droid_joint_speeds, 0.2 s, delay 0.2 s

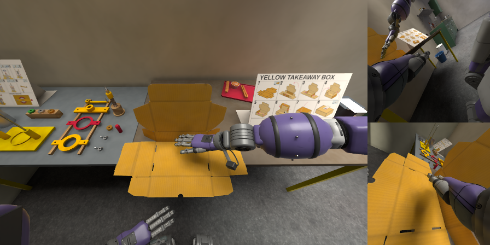R joints 101 51 -114 119 47 -24 23, 398 -62 824, 4 8 -100, 42 90 9, 30, tips 56 104 74, 27 143 97, 4 154 102, -18 145 98. L joints -27 16 2 109 93 -47 -110, 146 113 680, 21 -35 -91, -46 79 -41, 29, tips 55 -104 74, 26 -143 97, 4 -153 102, -18 -145 97. Torso joints 440. Base. Head -1 50. Camera 160 -1 1319, 65 -1 -76, -1 -100 0

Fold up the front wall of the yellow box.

[0.00, 0.00, 0.00, 0.00, 0.00, 0.00, 0.00, 0.69, 0.000, 0.000, 0.000, 0.000, 0.000, 0.000, 0.000, -0.009, 0.002, 0.000, 0.000, 0.000, 0.00, 0.00, 0.00, 0.00, 0.00, 0.00, 0.00, 0.69, 0.000, 0.000, 0.000, 0.000, 0.000, 0.000, 0.000, 0.000, 0.000, 0.000, 0.000, 0.000, 0.000, 0.000, 0.000, 0.00, 0.00, 0.00]
